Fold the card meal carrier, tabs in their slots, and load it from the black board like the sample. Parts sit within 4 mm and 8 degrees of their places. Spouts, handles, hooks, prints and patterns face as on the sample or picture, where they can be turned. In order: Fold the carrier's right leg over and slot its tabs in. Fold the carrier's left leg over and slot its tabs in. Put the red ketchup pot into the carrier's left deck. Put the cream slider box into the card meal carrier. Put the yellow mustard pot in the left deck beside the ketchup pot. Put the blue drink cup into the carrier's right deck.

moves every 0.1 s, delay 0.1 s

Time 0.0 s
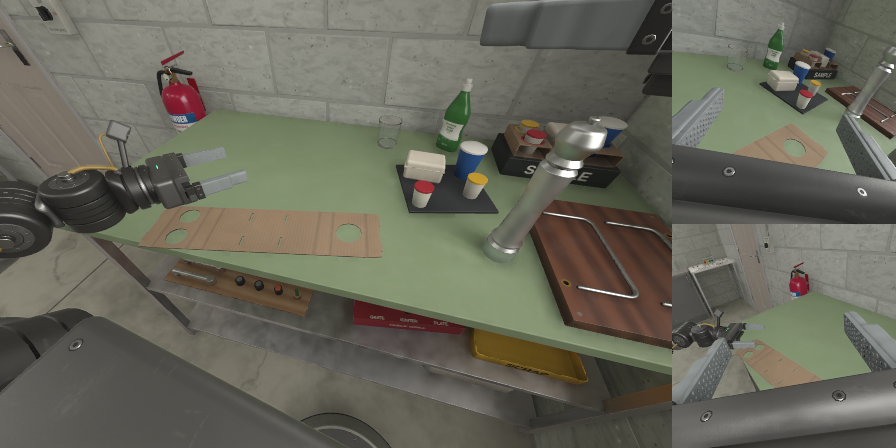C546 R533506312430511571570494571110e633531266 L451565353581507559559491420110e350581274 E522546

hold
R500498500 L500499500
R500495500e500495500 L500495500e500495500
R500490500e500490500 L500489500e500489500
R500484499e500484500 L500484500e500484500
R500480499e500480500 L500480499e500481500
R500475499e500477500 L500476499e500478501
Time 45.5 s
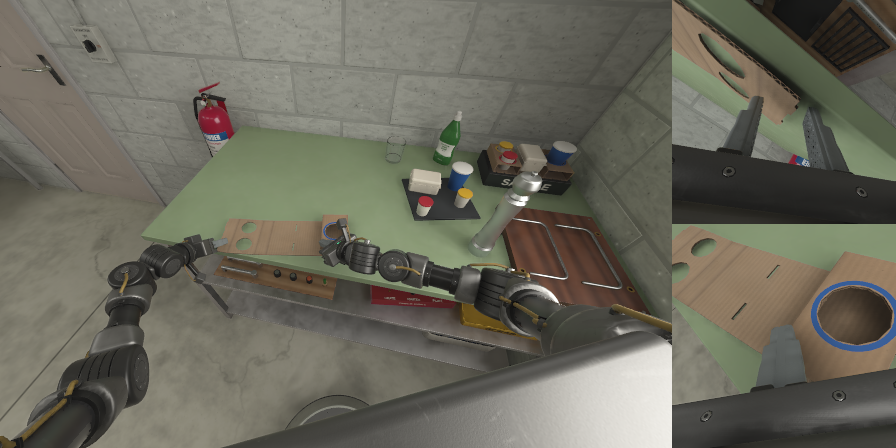C549 R487668374445555563576500566000e587624308 L400675380527562574407538502040e401628269 E487549

L510480500505497494500
L511472498507497492500
L515469497508497492500
L520469497509496494500
L525470498512495499500
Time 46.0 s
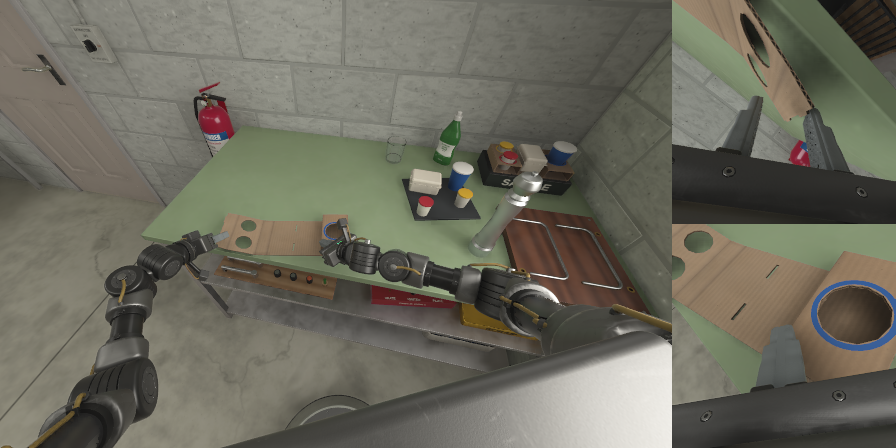C549 R487668374445555563576500565000e587624308 L405662379528550582412547501041e407635262 E487549

L529472498515494503500
L532473497517493507500
L534476496518493512500
L535479496520493516500
L534484495520494520500
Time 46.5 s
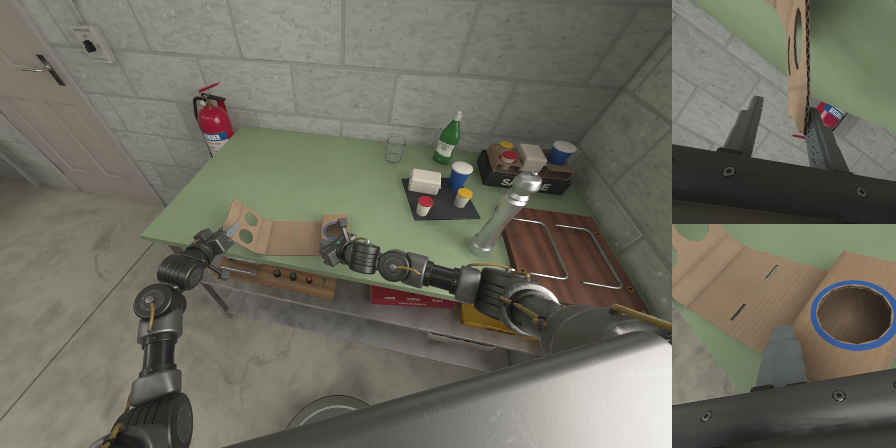C549 R487668374445555563576500566000e586624307 L420648376514528595406535503040e427644248 E487549

L530489495519495524500
L525493496517497524500
L519497498513498520500
L512499500509499513500
L506500501504499506500
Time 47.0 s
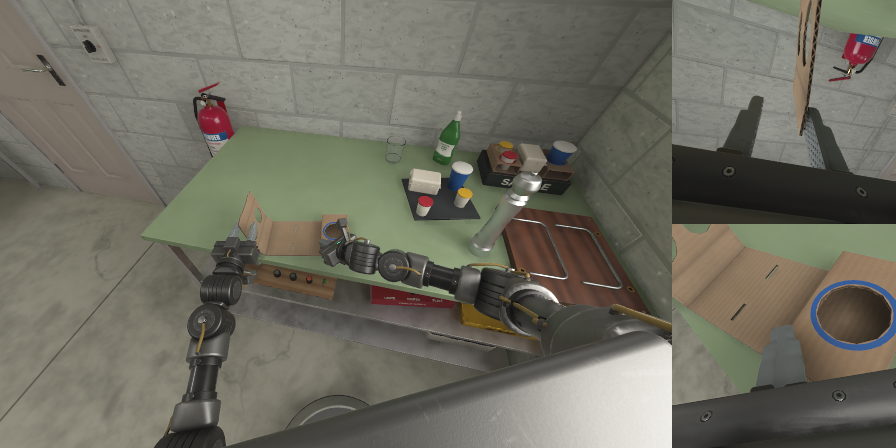C549 R487668374445555563576500566000e586624307 L433643373503502600400498503040e437646241 E487549

hold
hold
hold
L499501502500500500460
hold
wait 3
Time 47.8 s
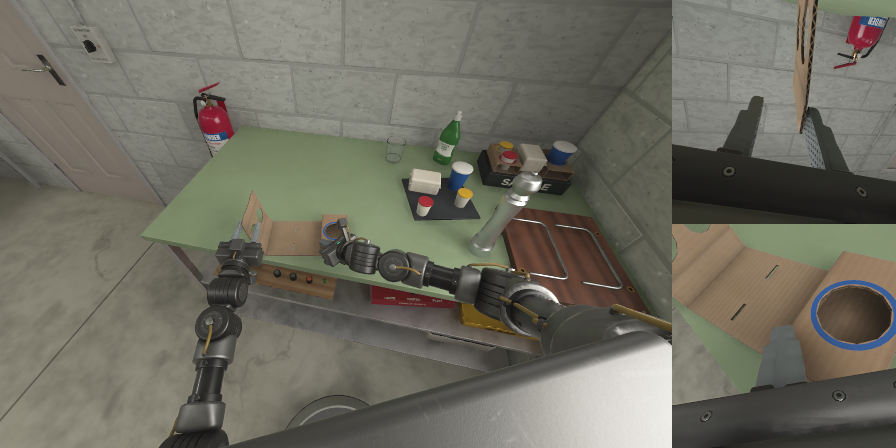C549 R487668374445555563576500565000e586624307 L434643373502500600400495502040e438646241 E487549

hold
hold
hold
hold
hold
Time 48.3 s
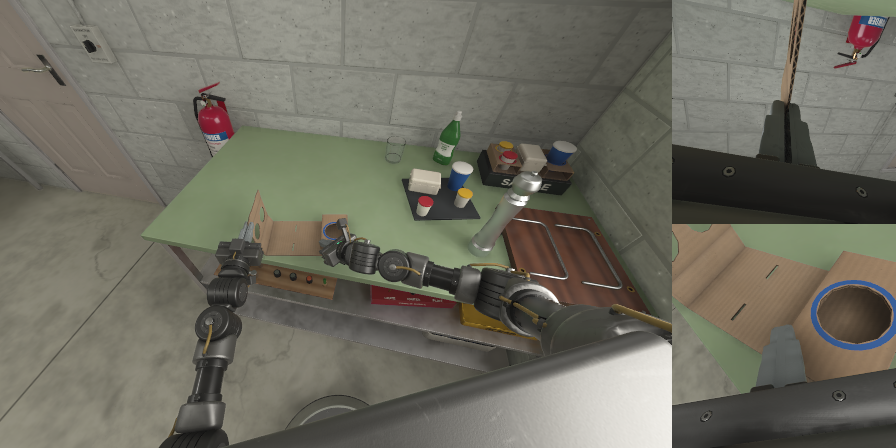C549 R487668374445555563576500565000e586624307 L434643373502499600400495502002e438646241 E487549

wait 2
L501503502500501505507
L502503502500501511500
L504504502502501520500
L505504501503501527500
L506505501503501532500
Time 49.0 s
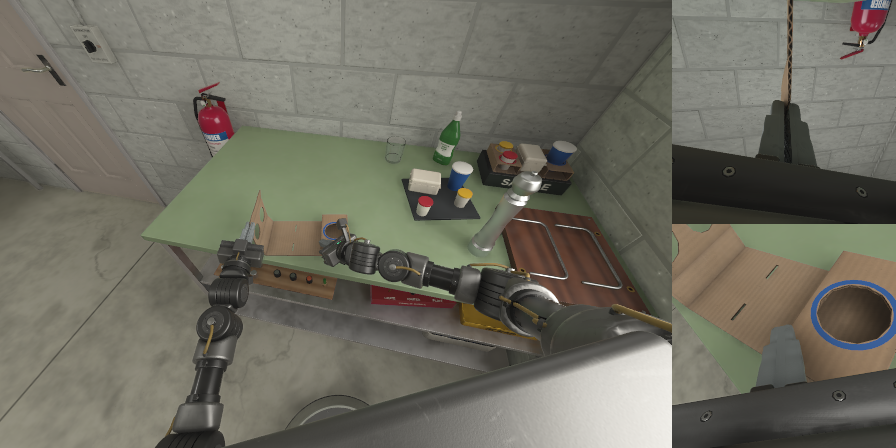C549 R487668374445555563576500566000e586624308 L436643373503497600405470502003e435646241 E487549

L506505501503501534500
L506506501504502534500
L506506500504505534500
L507507501504508534500
L507508501505510533500
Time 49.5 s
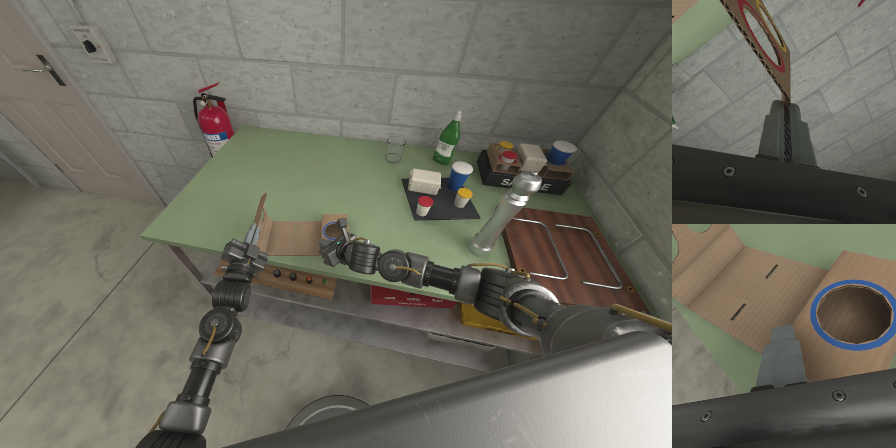C549 R487668374445555563576500566000e586624307 L439645372511494599438422502003e424645241 E487549

L508508501505511533500
L508509501504511533507
L508510501503511533500
L509511500502511533500
L511512500501509534500
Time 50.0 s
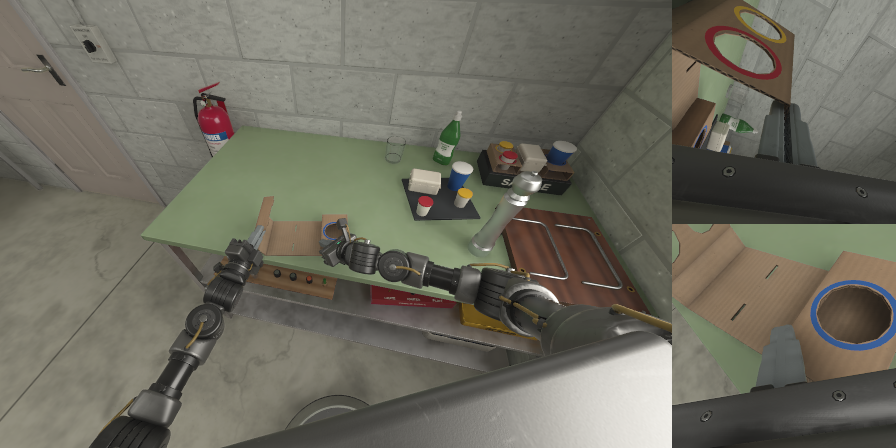C549 R487668374445555563576500566000e586624307 L443648372530498595491400501003e408641246 E487549

L513514500500506534500e484493508
L514515501499505534500e490494508
L516515501499504535500
L515516501499502536500
L515519501499501535500
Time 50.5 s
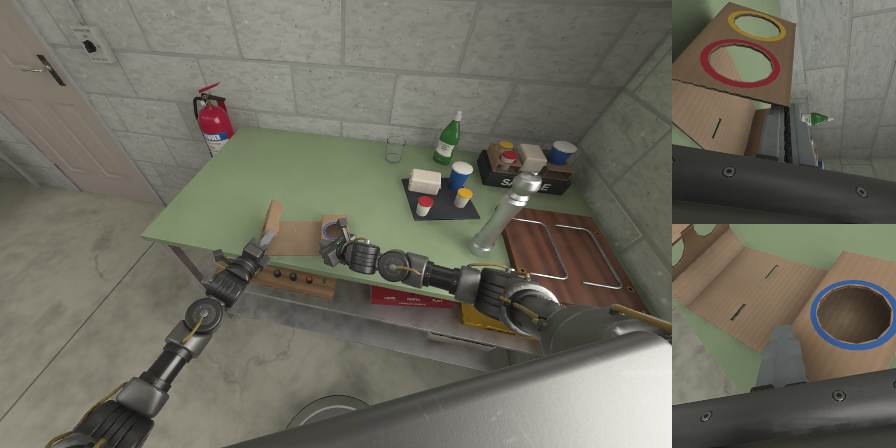C549 R487668374445555563576500565000e586624307 L451655372532518593550413499003e404639250 E487549

L516521501499501535500
L516523501499501535500
L515524501499501534500
L513524501499500534500
L511524501499500534500
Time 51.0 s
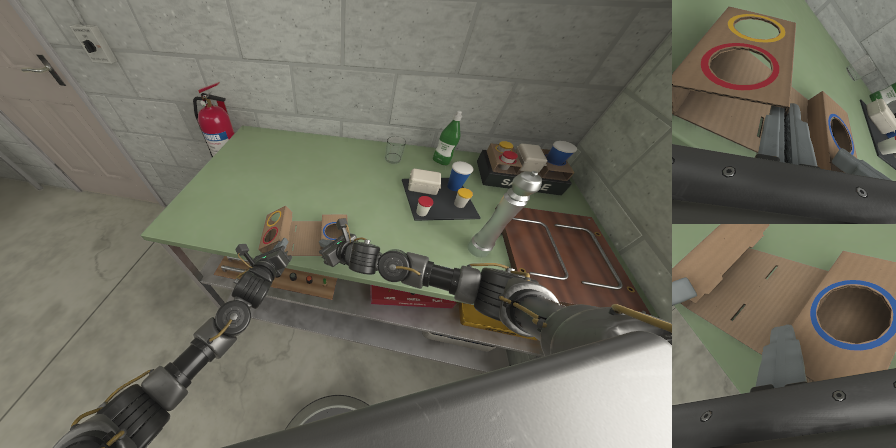C549 R487668374445555563576500565000e586624307 L458666372516533593591458499003e411639255 E487549

L508523501499500531500
L505518501499500524500
L503512501499500516500
L501507501499500508500
L500503501499500503500
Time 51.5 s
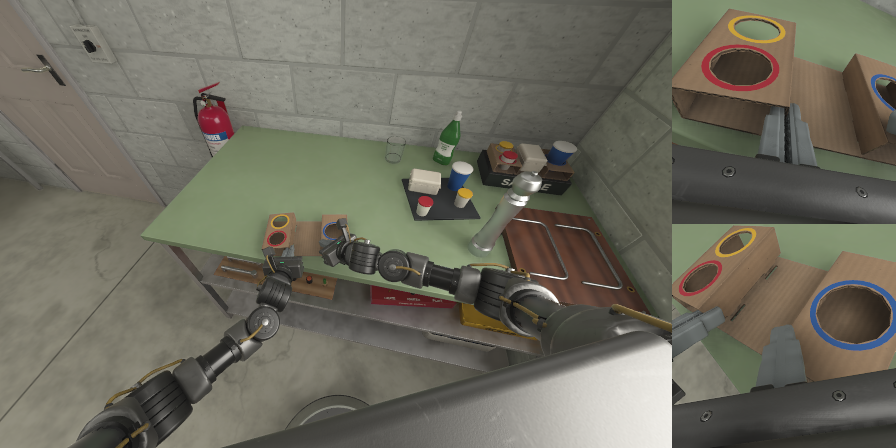C549 R487668374445555563576500565000e586624307 L461673372503537593600494499003e418638260 E487549

hold
hold
L501504501499500503500
L502506501499500506500
L502507501
L500506501
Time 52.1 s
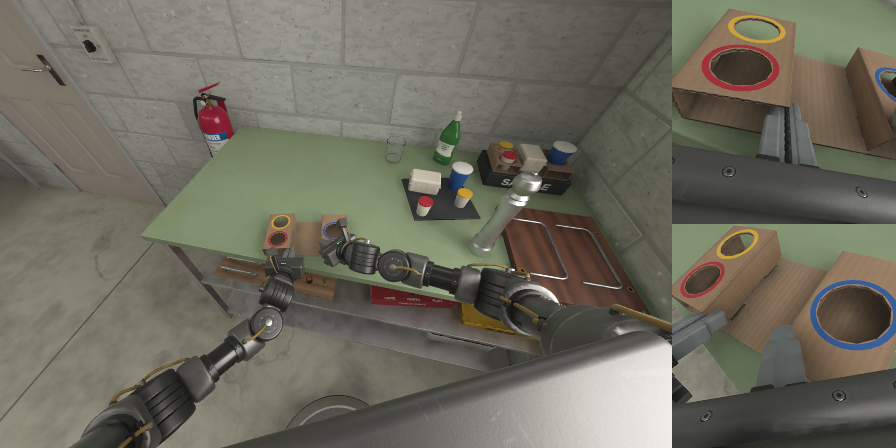C549 R487668374445555563576500565000e586624307 L461674372501537593600498500003e419638261 E487549

L498504501
L497503501
L497503501
L499505501
L500506501
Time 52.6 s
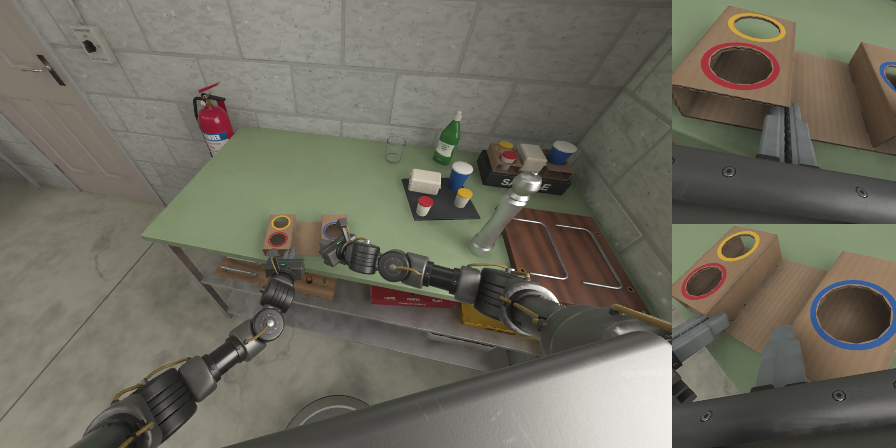C549 R487668374445555563576500566000e586624307 L461675372501537593600499499003e419638261 E487549

L501506502
hold
hold
hold
L500502503500500500500
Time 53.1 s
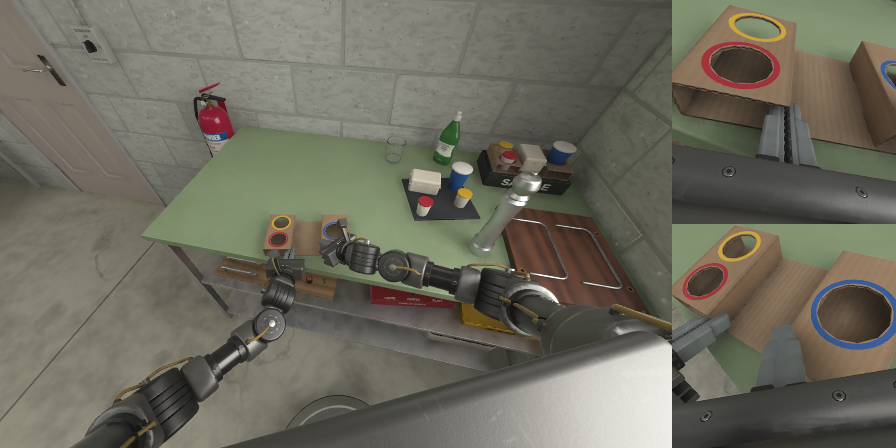C549 R487668374445555563576500566000e586624308 L461676372500536593600500500003e420638261 E487549

hold
hold
hold
L500502502500500500500
hold
hold
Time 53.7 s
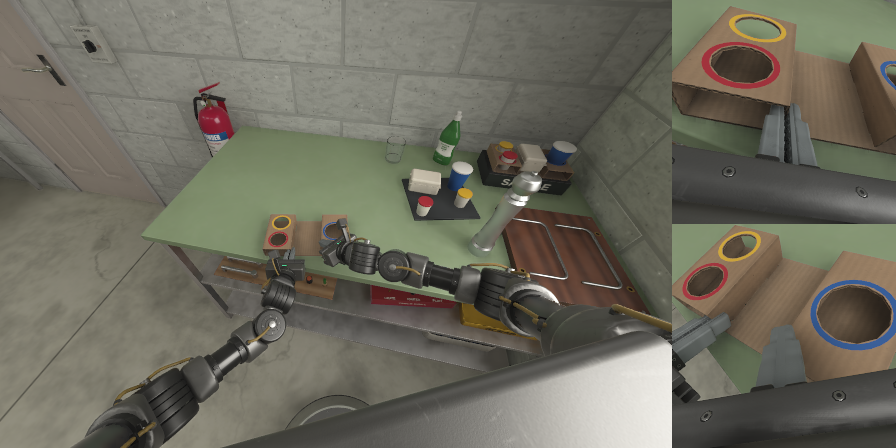C549 R487668374445555563576500566000e586624307 L461676372500535594600500500003e420639261 E487549

hold
R501507499497500497540 L500503502498500500513
R502500499497500497540 L501504501497500500500
R505488503498500498540
R511475506499501499540
R524469510500503500540 L500499497
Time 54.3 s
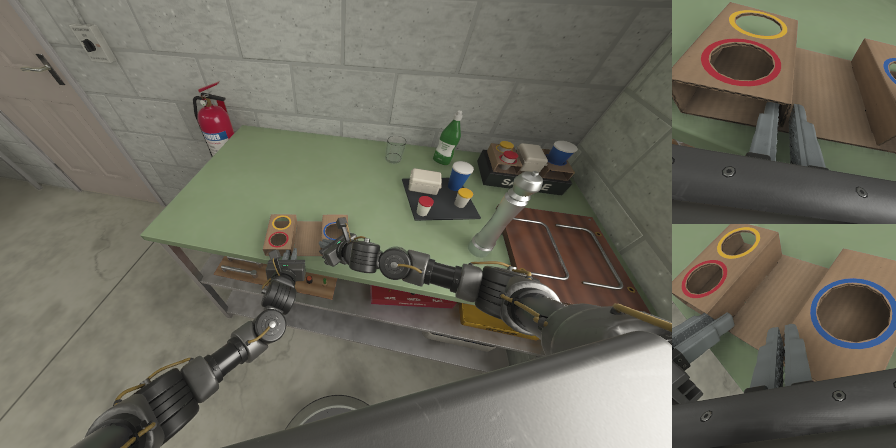C550 R488664373446557562576500565019e589621308 L461677371500537593600500500016e420638260 E487549

R539472515501506501539 L500497491
R551479520501509501500 L500495484500501500500
R558484524502511501500 L500493481500503500500
R563488527502512501500 L499488482500508500500
R565491527502512501500 L497480486500512500500
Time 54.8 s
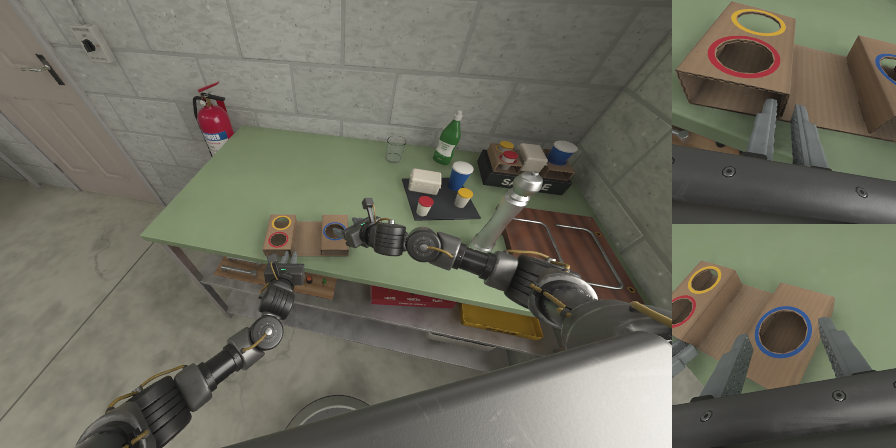C550 R512653383455555570584500554065e606613307 L461674365503537593600501497016e413639255 E487549

R563493526502512500500 L487472495499512500500
R563494526502513500500 L475467504498511500500
R562496526502512501500 L461467513497510501500
R562498526502512501500 L450471517495510502500
R564500526502513500500 L443475520495510502500
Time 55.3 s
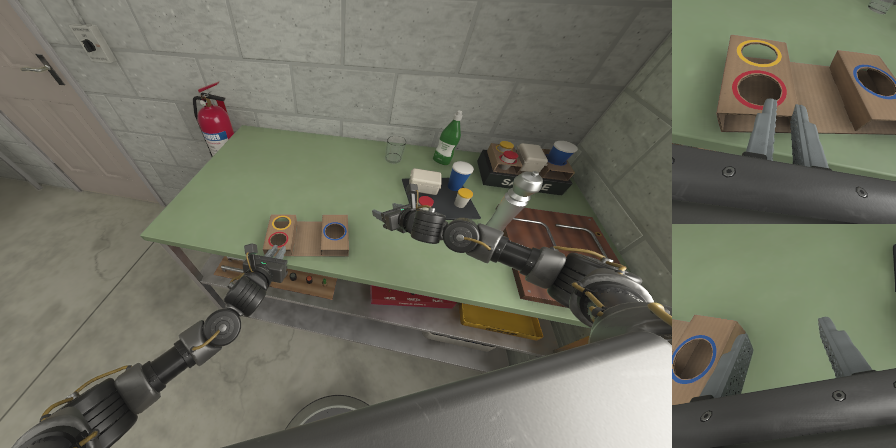C550 R545649396471552580594500535065e620605302 L450660366520540589597501477016e388628257 E487549

R564501526502513500500 L442480519495510502500
R564503525502512501500 L441483519494510502500
R559505523502511501500 L442483519494510502500
R547507518502509500500 L442482519494510503500
R532507512501507500500 L443482518495510503500
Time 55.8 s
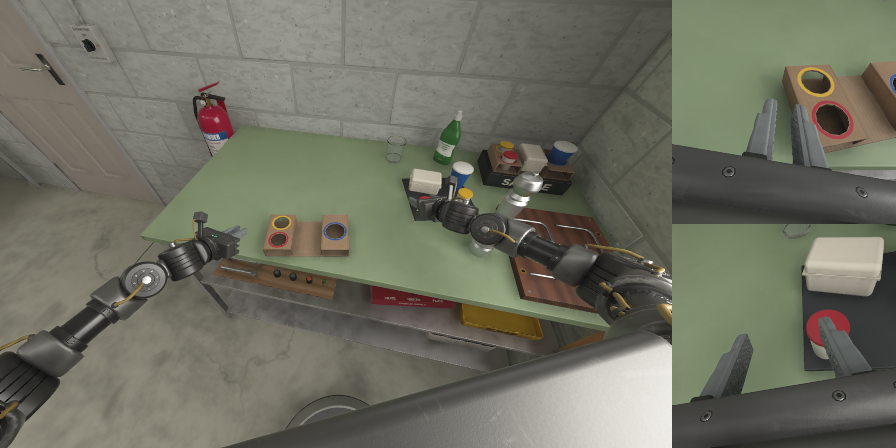C550 R577651409488549586599500514065e625602299 L420650376534550580592502460016e368607264 E487549

R515503505 L454485514496508502500
R504501501 L467489509497505501500
L484494504
L495497502499501500500
R500500500
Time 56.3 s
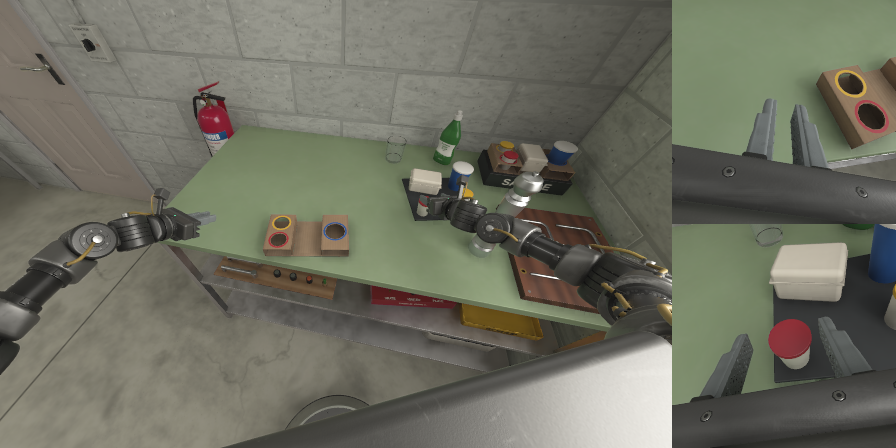C550 R583652411491549587600500510065e625602299 L402644381540555574587502451016e365597269 E487549

hold
hold
hold
L500500498
L500499498
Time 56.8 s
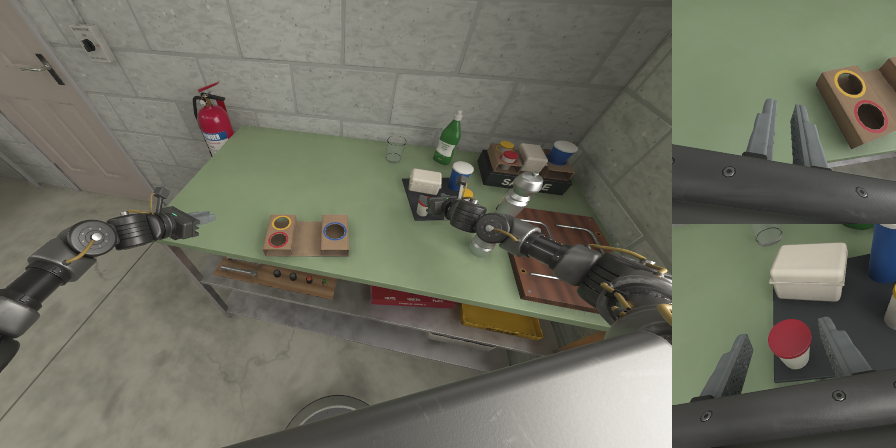C550 R583652411491549587600500510065e625602299 L402644381540555573587501451016e365597269 E487549

hold
hold
R499500500
hold
R499501501 L500500499
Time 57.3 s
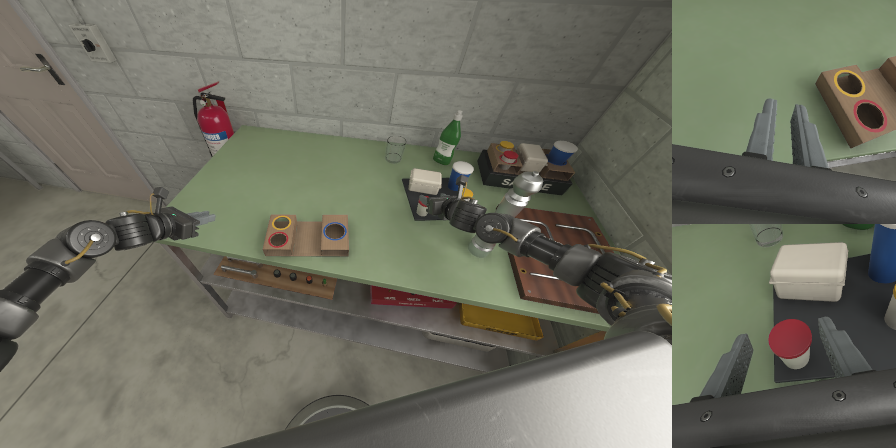C550 R582652411491549587600500510065e625602299 L402643381540555573587502451016e364597268 E487549

R500505504
R500510507
R499514510
R499516511501501500500
R499516510
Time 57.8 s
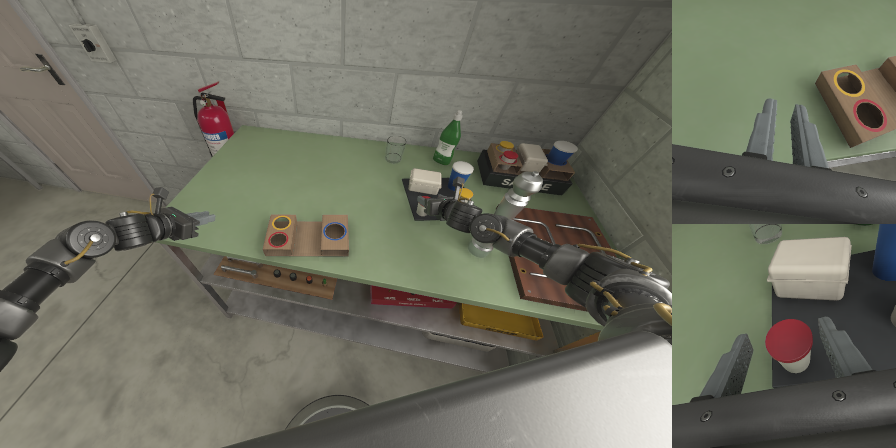C550 R582658415492548587600500510065e620605302 L402643380540555573587502451016e364597268 E487549

R499515508
R499514508500500500500
R499513507
R500511505
R500507503
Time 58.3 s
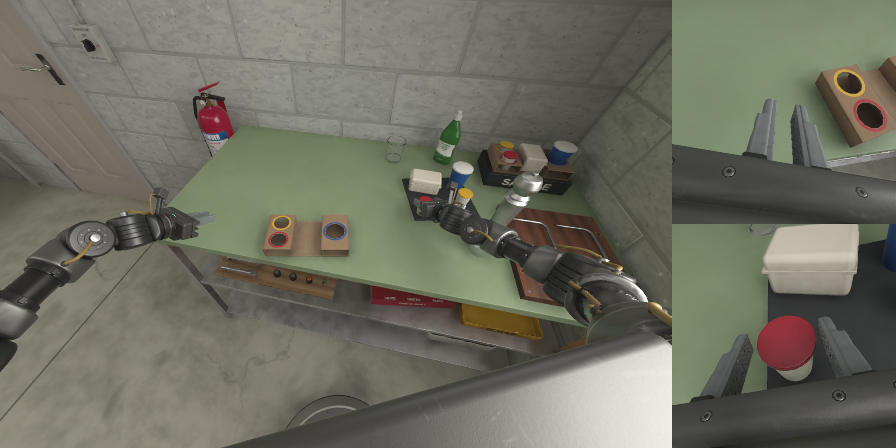C550 R582665419492548587600500510065e614609305 L402643380540555573587502451016e364597268 E487549

L500500500
hold
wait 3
R501500500
hold
hold
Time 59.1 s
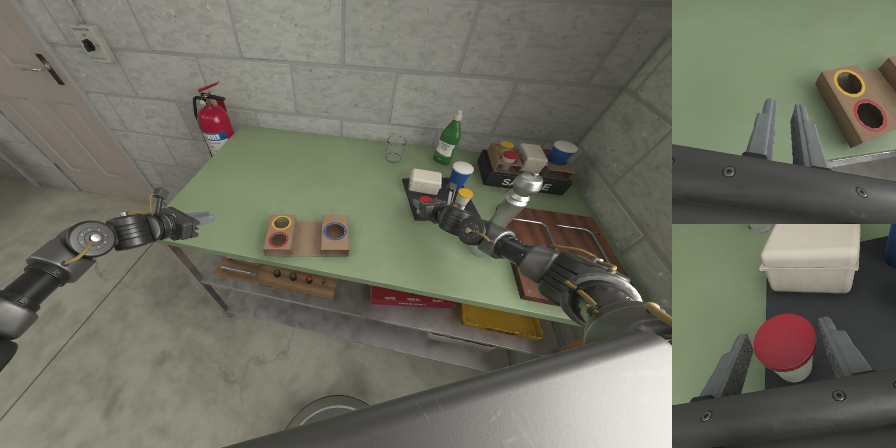C550 R582665419492548587600500509065e614609305 L402643380540555573587502451016e364597268 E487549

R500500500
hold
R500500500500500500497
hold
R500500500500500500497
hold
R500499500500500500497
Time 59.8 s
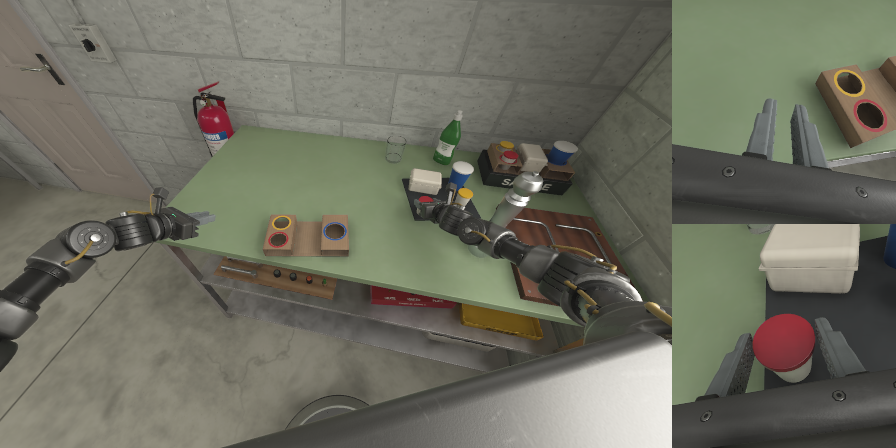C550 R582666419492548587600500509059e613609305 L402643380540555573587502451016e364597268 E487549

hold
R500500500500500500497
hold
R500500500500500500497
hold
R500500500500500500497
